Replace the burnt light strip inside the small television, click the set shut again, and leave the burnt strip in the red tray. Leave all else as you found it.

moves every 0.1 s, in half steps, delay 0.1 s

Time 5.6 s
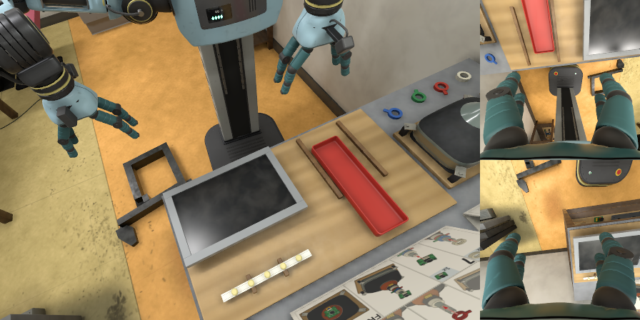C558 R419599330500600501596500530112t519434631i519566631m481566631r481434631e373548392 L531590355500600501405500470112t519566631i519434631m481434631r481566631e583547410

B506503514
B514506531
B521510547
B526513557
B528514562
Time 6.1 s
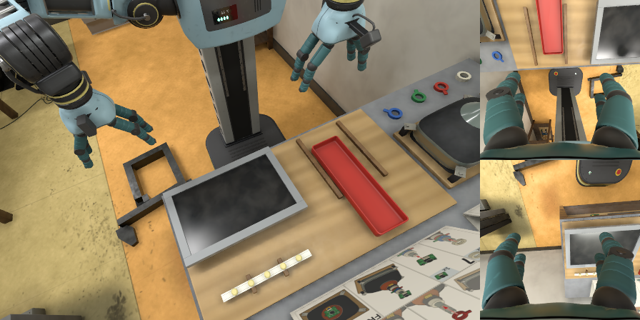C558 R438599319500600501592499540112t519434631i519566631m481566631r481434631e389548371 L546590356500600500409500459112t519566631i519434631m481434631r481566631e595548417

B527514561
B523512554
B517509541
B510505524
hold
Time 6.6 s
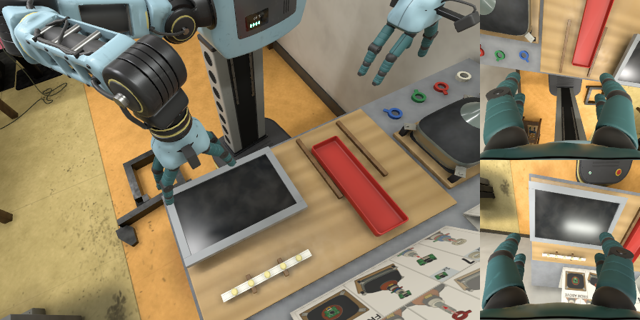C558 R476599304500600501582500557112t519434631i519566631m481566631r481434631e414548349 L576590361499600500418500442112t519566631i519434631m481434631r481566631e609547430

hold
hold
hold
hold
hold
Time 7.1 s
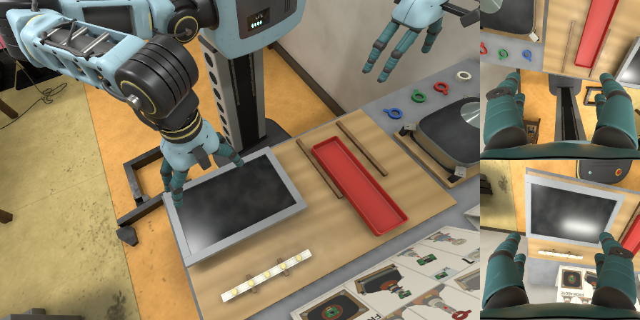C558 R476599304500600501582500557112t519434631i519566631m481566631r481434631e414548348 L575590362500600500418500442112t519566631i519434631m481434631r481566631e609547430

hold
hold
hold
hold
hold
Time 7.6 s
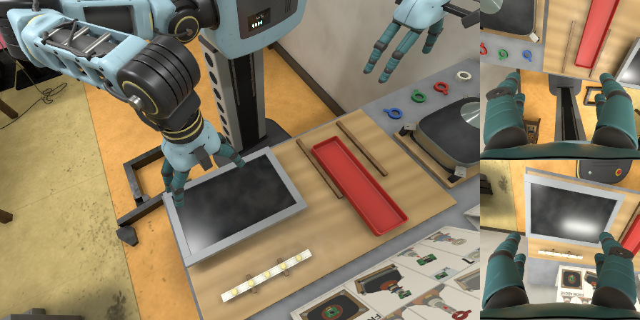C558 R476599304500600501582500557112t519434631i519566631m481566631r481434631e414548348 L576590361500600500418500442112t519566631i519434631m481434631r481566631e609547430

R484516498505504489500t500511500i500490500m500490500r500510500 L471522485493504511500t500489500i500511500m500511500r500489500
R467534492511506480500t500512500i500488500m500488500r500512500 L440544468487506520500t500488500i500512500m500512500r500488500
R454550487517508471500t500511500i500489500m500489500r500511500 L414564454483508529500t500489500i500511500m500511500r500489500
R450556485517508469500t500511499i500490499m500490499r500510499 L405570448480510532500t500489500i500511500m500511500r500489500
R452558487518510467500t500511500i500489500m500489500r500511500 L404574445480510534500t500489500i500511500m500511500r500489500
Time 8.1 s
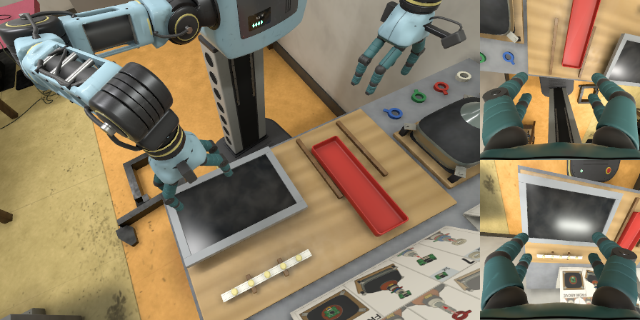C558 R470606302515599508583483553087t519449631i519552631m481552631r481448631e407564349 L564599354486599493417485446087t519551631i519447631m481447631r481553631e608553425

R453560489518510467500t500511500i500489500m500489500r500511500 L404574445480510534500t500489500i500511500m500511500r500489500
R453562489520510468500t500512500i500489500m500489500r500511500e502638519 L404574445479510536500t500489500i500510500m500510500r500489500
R451564491519510470500t500512500i500489500m500489500r500511500e498586526 L401576447479510536500t500489500i500511500m500511500r500489500
R447562490519510470500t500510500i500489500m500489500r500511500e493554529 L401576447477510536500t500490500i500511500m500511500r500489500
R447560490517508471500t500505500i500495500m500495500r500505500e490530526 L401574447478510534500t500495500i500510500m500510500r500495500
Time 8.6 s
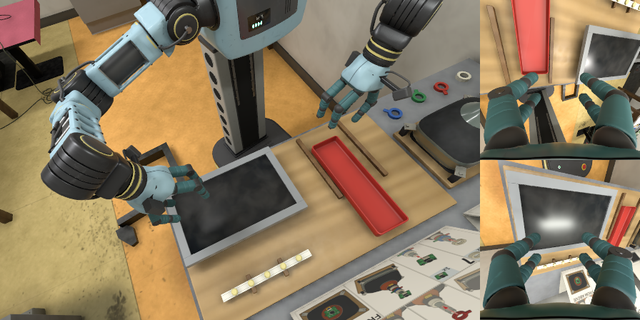C558 R461618299539590520579456543052t519467631i519536631m481536631r481464631e406592353 L543614342462591482420458456054t519534631i519464632m481464632r481536632e605566416

R447560488516508473500t500503500i500495500m500495500r500505500e493522521 L402574445481508530500t500496500i500505500m500505500r500495500
R450558487514508476500t500504499i500495499m500495499r500505499 L404574445481506529500t500496499i500505499m500505499r500494499
R453556489513508480500t500511498i500484497m500484497r500516497 L407572448484506523500t500489498i500514497m500514497r500484497
R457550490510506484500t500503499i500494499m500494499r500506499 L417564452485504519500t500500499i500501500m500501500r500498500
R468536495507504489500t500496501i500502501m500502501r500498501 L436548465491502514500t500503500
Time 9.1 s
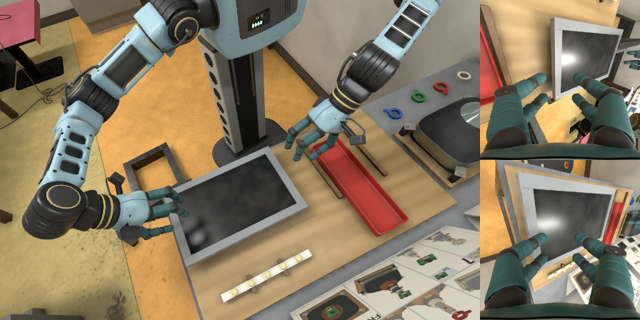C558 R451630296556579526572439533031t519476630i519524630m481524630r481476630e406597357 L523629330445580476428440466033t519525630i519476630m481476630r481524630e596581408

R480522498504502493500i500506501m500506501r500494501 L458532478t500505501
R490512500 L477516491495500505500i500497500m500497500r500503500
L489508495
hold
hold
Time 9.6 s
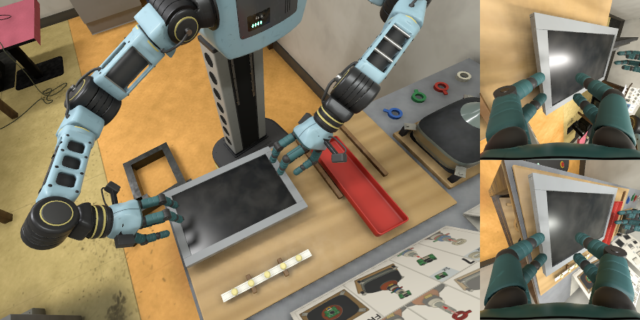C558 R449634295559576527570436532043t519470631i519530631m481530631r481470631e406598356 L517634327442577474430436468043t519530631i519470631m481470631r481530631e591585405

hold
R499498504
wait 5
R501496506 L501498504
L501498506
hold
hold
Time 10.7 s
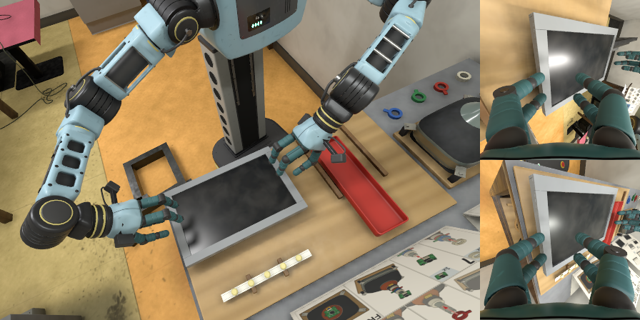C558 R448634296558577527570436532043t519470631i519530631m481530631r481470631e406598357 L517634327442577473430436468044t519530631i519470631m481470631r481530631e592585405

hold
R503532503 L499530504
R505562503500498500500 L497562503
R511572505 L491574502500498500500
R515562507 L486562497
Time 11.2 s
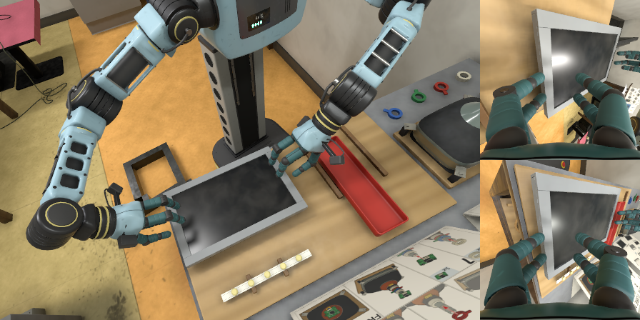C558 R449640296558576528570436532043t519470631i519530631m481530631r481470631e407601357 L517640327442577474430436468044t519530631i519470631m481470631r481530631e590588405

R522540513 L481540494
R525524516 L477524493
R519510515 L480510496
R510502509
hold
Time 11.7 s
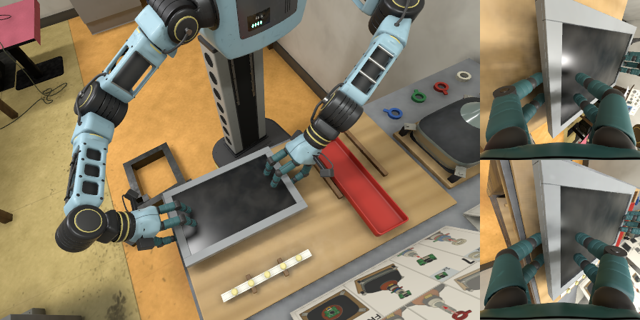C558 R453647298558577528570436532043t519470631i519530631m481530631r481470631e408603358 L513647325442577473430436467044t519530631i519470631m481470631r481530631e586591404

Rt500506500i500494500m500494500r500506500 Lt500494500i500506500m500506500r500494500
Rt500513500i500488500m500488500r500512500 Lt500488500i500512500m500512500r500488500
Rt500513500i500488500m500488500r500512500 Lt500488500i500512500m500512500r500488500
Rt500502499i500495500m500495500r500501500 Lt500495500i500501500m500501500r500495500
Rt500503497i500494497m500494497r500506497 Lt500499498i500504498m500504498r500497498
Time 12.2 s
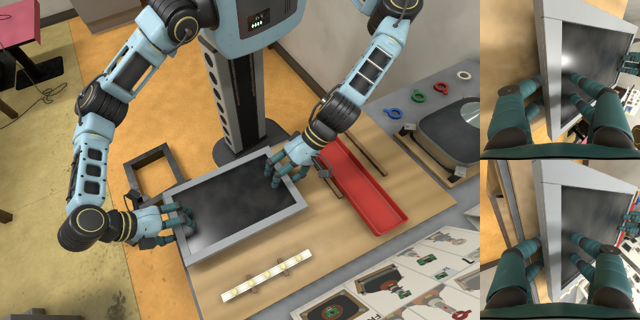C558 R453647297558576528569436532023t519481632i519520631m481520631r481480631e408603358 L512647325442577473430436467024t519519631i519479631m481479631r481520631e586591404

Rt500509495i500485493m500485493r500515493 Lt500494497i500513495m500512495r500489495
Rt500514494i500480490m500480490r500522490 Lt500488494i500523490m500522490r500480490
Ri500484493m500484493r500518493 Lr500482492
Rt500511496m500486494 Lm500518492r500484493
R502498502498500502500i500487495m500487495 Lt500494498r500486494
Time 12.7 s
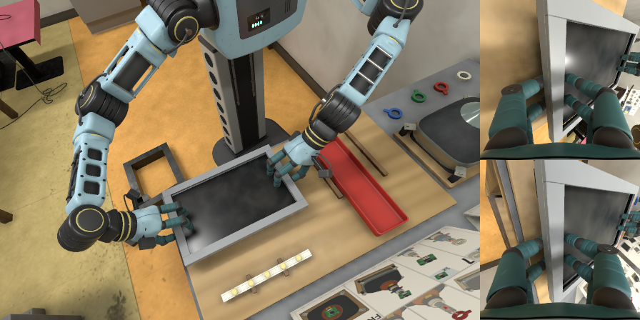C558 R453647298559576528569435532015t519483629i519514628m481514628r481483629e408604358 L512647325441576473431435467014t519514628i519483629m481483629r481514628e586592404

L500498502i500518492
Rr500517492
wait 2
R502482502 L500482502
R505466505e492484498 L502466502
R516446510e490482500 L514446509
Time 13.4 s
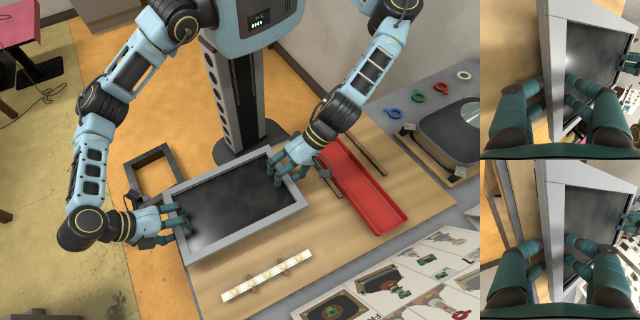C558 R453646297560575528568434532014t519483629i519514628m481514627r481483629e408603358 L513646325441576472431435467014t519513627i519483629m481483629r481514627e587591404

R536438521e489484502 L532438520
R570450536t500512495i500491497m500491497r500518491 L566452535i500519491m500519491r500491497e557466529
R599472551i500493498m500492498r500519491 L596472548
R620488560 L616488557t500496499m500520490r500493499
R627496564 L624496561
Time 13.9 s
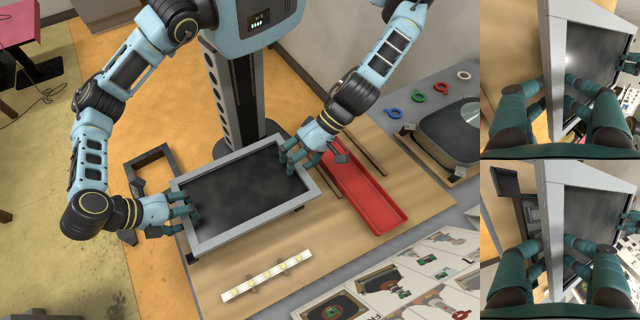C558 R465638303559576528569435532013t519482629i519511626m481512626r481482629e407604360 L524638331441576472432435468013t519512627i519483629m481483629r481511626e600586412

R629498564 L625498563
R629498564 L623500563t500497499
R629500564 L623500563i500520490
R625500563i500494499m500492498 L620502560
R604512555 L601512550t500497500r500493499
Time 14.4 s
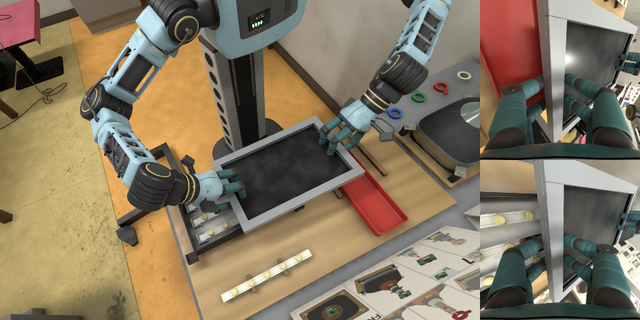C558 R492638315559576528569435532013t519482629i519511626m481512626r481482629e411607357 L551638343441576472432435468013t519512627i519483629m481483629r481511626e614587431

R579522542 L574524537m500521490
R545530527 L542530522r500494499
R522530513 L516530512
R507522506t500513494m500493499r500520490 L503522505
R503514505 L498512502
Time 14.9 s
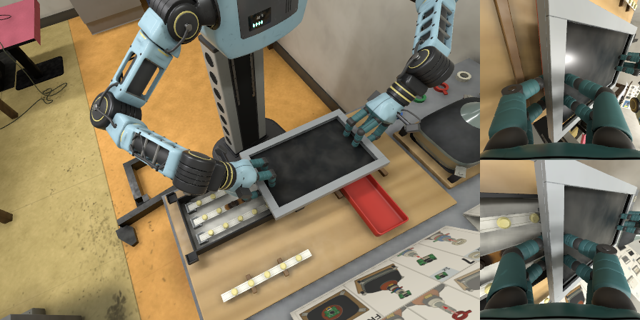C558 R504643321559575528568434532012t519482629i519511626m481512627r481482629e414610356 L564643349441575472432434468013t519512627i519483629m481483629r481511626e617590438

R501506504 L496506501
hold
hold
hold
Rt500510496i500496500m500495499r500516493 Li500521489m500521489r500495500
Rt500503499i500499500m500498500r500505498
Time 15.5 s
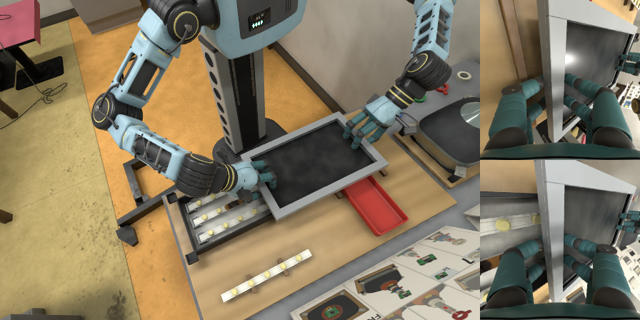C558 R504645321560575528568434532012t519482629i519511626m481512627r481482629e414611357 L564645349441576472432434468013t519512627i519483629m481483630r481511626e617590438

Rt500499500i500501500m500501500r500499500
Rt500497500i500504501m500504501r500497500
Rt500497500i500506501m500506501r500497500
hold
hold
Rr500501499
